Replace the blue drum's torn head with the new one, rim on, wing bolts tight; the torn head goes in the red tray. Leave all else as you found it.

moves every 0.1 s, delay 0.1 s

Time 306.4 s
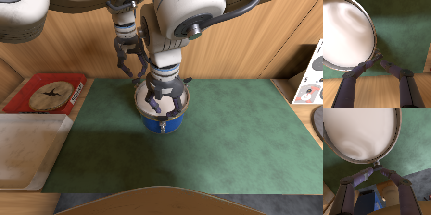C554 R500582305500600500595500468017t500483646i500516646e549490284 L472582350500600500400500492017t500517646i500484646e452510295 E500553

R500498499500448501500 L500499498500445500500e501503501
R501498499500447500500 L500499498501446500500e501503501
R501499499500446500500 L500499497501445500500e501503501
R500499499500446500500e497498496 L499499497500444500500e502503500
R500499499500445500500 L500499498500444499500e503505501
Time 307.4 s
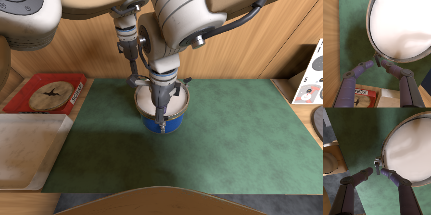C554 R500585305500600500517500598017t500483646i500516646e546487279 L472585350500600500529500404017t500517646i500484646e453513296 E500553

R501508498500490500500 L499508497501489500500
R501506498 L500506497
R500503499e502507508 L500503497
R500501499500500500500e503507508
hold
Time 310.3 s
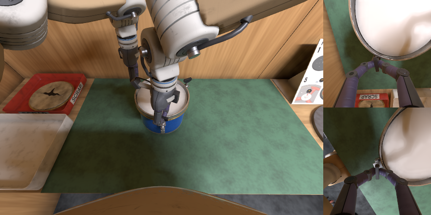C554 R500590305499600500546501589000t500492645i500509645e547491283 L472590350500600500492500400000t500507645i500490645e449513297 E500553

R500498499500539500500 L500498497500548500500
R500498499500539500500 L500498497500548500500
R501498499500539500500 L500498497500548500500e501500500
R501498499500539500500 L501498497500547500500
R500498499500538500500 L501498497500547500500e503503501
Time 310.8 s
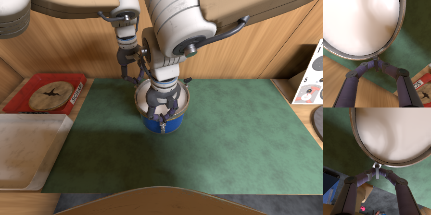C554 R500590305500600500593500536000t500492645i500509645e549495287 L472590350500600500418500443000t500507645i500490645e447509296 E500553

R500498499500539500500 L501498497500547500500
R500498499500536500500 L501498497500541500500e504505501
R500498498501532500500 L501498496500534501500
R500498498501524500500 L501498496500525501500
R500498499500518500500 L501498496500518500500
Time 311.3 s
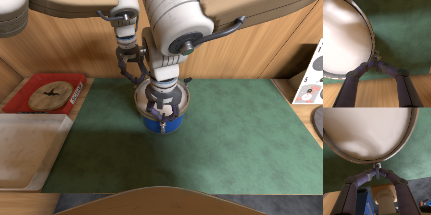C554 R500589304500600500596500473000t500492645i500509645e550498290 L472590349500600501401500512000t500507645i500490645e447509296 E500553

R500498499500511500500 L501498497499511500500e504505501
R500498499500505501500
L501498497500501500500
hold
hold
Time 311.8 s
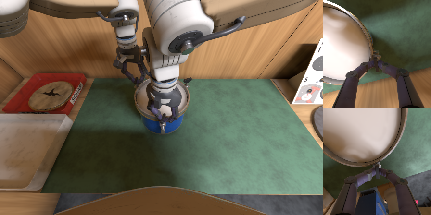C554 R500590304499600500591500459000t500492645i500509645e551499291 L472590349501600500403500526000t500507645i500490645e447509296 E500553

R500498499500520500500 L501498497500520500500e504504501
R500498499500540500500 L501498497500540500500e504504501
R500498499500549500500 L501498497500549500500e504504501
R500498499501549500500 L501498496500549501500e504503500
R500498499501550500500 L501498496500550501500e504503500
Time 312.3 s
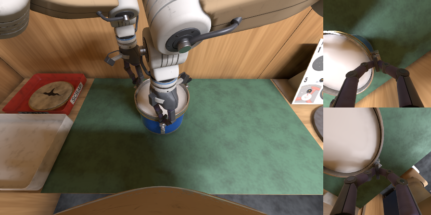C554 R500590304500600500556500417001t500492645i500509645e551501293 L472590350501600500432500574001t500507645i500490645e447509296 E500553

R500498499500549500500e499501500 L501498496500549500500e504503500
R500498499500549500500 L500498497500549500500e503504501
R500498499500550500500e498500500 L500498497500550500500
R500498500500550500500 L500498497500549500500e504502500
R500498500501548500500e499500499 L500498496500548500500e504505501
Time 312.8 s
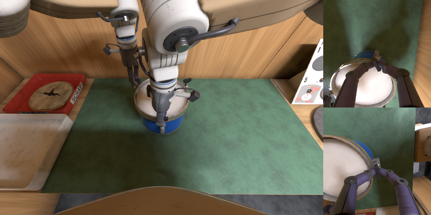C554 R500590304500600500470500405001t500492645i500509646e551503294 L472590350500600500515500599002t500508645i500490645e447509296 E500553

R501498499501543500500e499497498 L501498496500543500500e503503500
R502498499500536500500 L501499496500537500500e503501500
R503498500500527499500 L500499496500529501500t500457469i500550455e503502500
R504498501500520499500t500535474i500448452 L499500496500523501500
R504498502501513499500 L499500495499516500500t500453468i500549457
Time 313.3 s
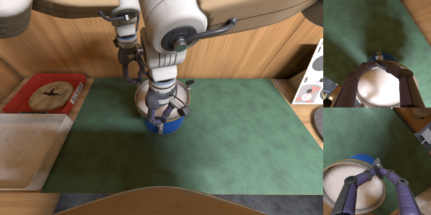C554 R499589304500600499420499440003t500492644i500512647e550503294 L472589350500600501568500573011t500518647i500491645e448509296 E500553

R505499502501508499500e500497499 L499500495499512500500
Lt500450467i500547459
hold
Rt500533475i500445450
hold
R506499502501502499500t500526483i500454466 L498500494499507501500t500459478i500538472
R506498502501498499500t500510495i500481492 L498500494499501501500t500485495i500515493
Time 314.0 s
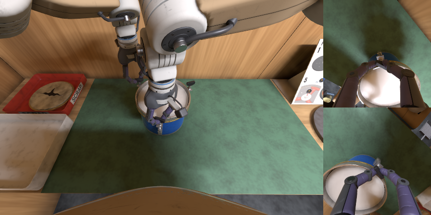C554 R498590304499600499416499446004t500493644i500513647e550503293 L472590350501600501572499570012t500520647i500492645e447509296 E500553

R505498502502493499500t500499500i500500501 L498500495498494500500t500501500i500499500
R504498502502489499500t500497500i500502500 L498499495498489500500t500504500i500497500
R502499502501487499500t500494500i500502499 L499499496499486500500t500505500i500495500
R501498501500487499500t500481501i500512498 L501498497500485500500t500512498i500480500
R501495499500488500500t500482502i500514498 L500495498500484500500t500512498i500482501
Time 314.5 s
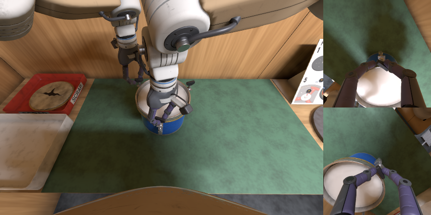C554 R500589305500600500425500434013t500490644i500519648e551502293 L472589350500600500557500582020t500525648i500489646e448510297 E500553

R502486498500492500500t500487501i500512498 L500486497500489500500t500504499
R504477499500496500500i500504500 L499477494500496500500t500496500
R514474502500495500500t500498500i500499500 L494474486500495500500
R527474506500491500500t500499500 L488475477499491500500
R538476509500487499500i500498500 L483476468499487501500
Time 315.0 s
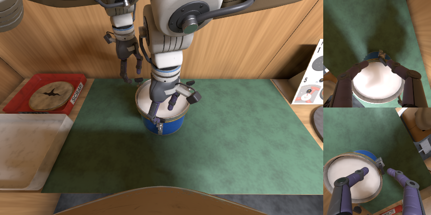C554 R502581306500600500436500423043t500471646i500531646e554497290 L471581347501600500541500591043t500531646i500472646e446505295 E500553

R546476511500485499500e537482490 L480476462500485501500e458473488
R549475512500484500500e539483487 L478475458500484500500e457472482
R548476512500484500500e535486486 L479476458499484500500e463476480
R547477512500484499500 L479477460498484500500e469478478
R546478511500485499500 L480478462498484500500e472481477
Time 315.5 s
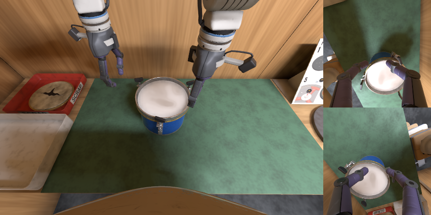C554 R525568312499600500459500409042t500471646i500529646e574488285 L461569329500600501516499599042t500530646i500471646e424490287 E500553

R535483508500488499500 L485483471499488500500e481487481
R524488505500492499500 L490488480499491500500e490490485
R513492503500496499500 L494493488
R505496501500498499500 L497496494499498500500
L499498497
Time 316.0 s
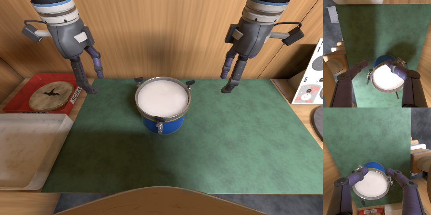C554 R542560317499600500477500403042t500471646i500529646e584484279 L454561316501600501496499600042t500530646i500471646e413483277 E500553

R500499499
L500499498
hold
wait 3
L501499500
hold
